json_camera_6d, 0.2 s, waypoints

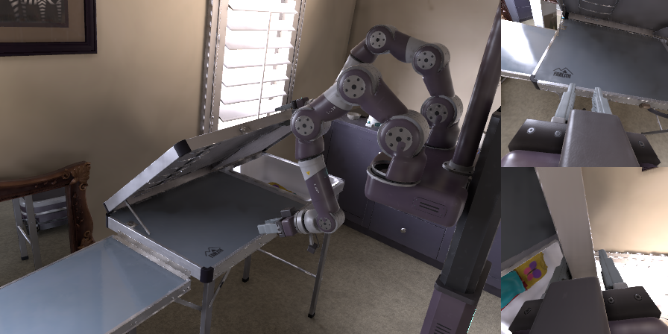R 118 -193 1701, -77 13 62, -26 -96 -12, 49. L 48 183 1357, -77 18 61, 57 -24 79, 32. Base. Camera 1580, 11 -92 -37
{"right": {"position": [0.118, -0.193, 1.701], "rotation": [-0.584, 0.248, -0.773, -0.256, -0.960, -0.115], "gripper": 0.049}, "left": {"position": [0.048, 0.183, 1.357], "rotation": [-0.286, -0.955, -0.082, 0.569, -0.238, 0.787], "gripper": 0.032}, "base": [0.000, 0.000, 0.000]}

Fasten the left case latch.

{"right": {"position": [0.128, -0.176, 1.697], "rotation": [-0.584, 0.247, -0.773, -0.236, -0.963, -0.130], "gripper": 0.048}, "left": {"position": [0.048, 0.183, 1.356], "rotation": [-0.288, -0.954, -0.081, 0.570, -0.239, 0.786], "gripper": 0.032}, "base": [0.000, 0.000, 0.000]}
